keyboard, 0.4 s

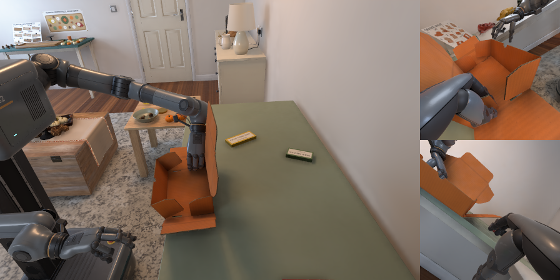R -293 620 434, 67 74 2, 74 -67 2, 94, tips 17 -8 123, 29 101 125, 6 102 125, -13 40 67. L -107 606 778, -14 99 1, -5 -2 100, 0, tips 17 -37 123, 24 -52 125, 6 -50 124, -13 -47 121. Base. Camera 1406, -3 53 85, 100 6 0

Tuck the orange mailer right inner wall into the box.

R> x1 L> a1 e1
